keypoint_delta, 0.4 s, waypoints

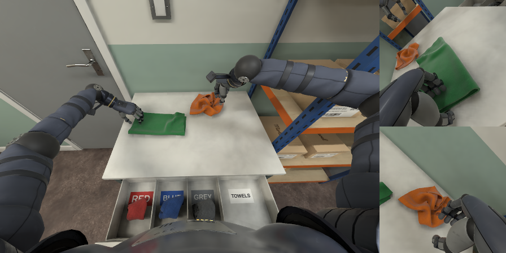R 137 382 462, 0 100 0, -16 0 99, 33, tips 15 23 124, 21 71 125, 4 71 125, -13 71 122, -28 73 109. L -305 537 453, 10 100 -1, -99 10 4, 43, tips 15 -18 124, 21 -76 125, 4 -76 125, -12 -77 122, -27 -79 109. Base. Head -5 52. Camera 1355, 0 79 62, 100 0 0

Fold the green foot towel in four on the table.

R500500500500501496499501505t500500500i500500500m500500500r500500500l500500500 L501504501509500498492501499t500495500i500504500m500504500r500505500l500505500 B500500500 E500500
